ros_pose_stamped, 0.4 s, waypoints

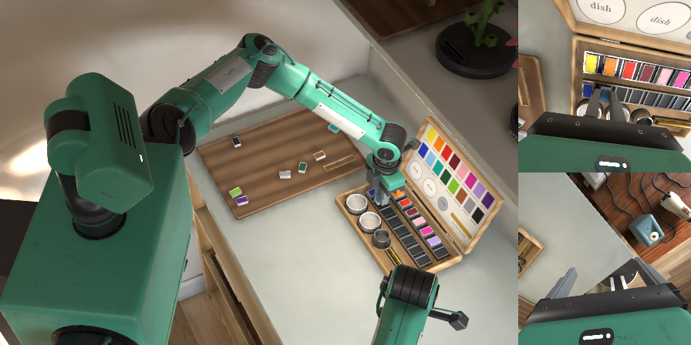R 541 51 237, 0 0 -100, 0 -100 0, 110. L 521 560 42, 0 0 -100, 53 -85 1, 18. Camera 401 -592 1509, -11 63 -77, 99 12 -4
right_pose: {position: {x: 0.5408, y: 0.0509, z: 0.2372}, orientation: {x: 1.000, y: 0.000, z: -0.001, w: 0.001}}
right_gripper: {position: 0.1100}
left_pose: {position: {x: 0.5206, y: 0.5599, z: 0.0420}, orientation: {x: 0.962, y: 0.275, z: 0.001, w: 0.003}}
left_gripper: {position: 0.0178}

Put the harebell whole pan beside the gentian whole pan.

right_pose: {position: {x: 0.5412, y: 0.0512, z: 0.2370}, orientation: {x: 1.000, y: 0.001, z: -0.001, w: 0.001}}
left_pose: {position: {x: 0.5202, y: 0.5595, z: 0.0319}, orientation: {x: 0.960, y: 0.281, z: 0.002, w: 0.002}}
left_gripper: {position: 0.0000}
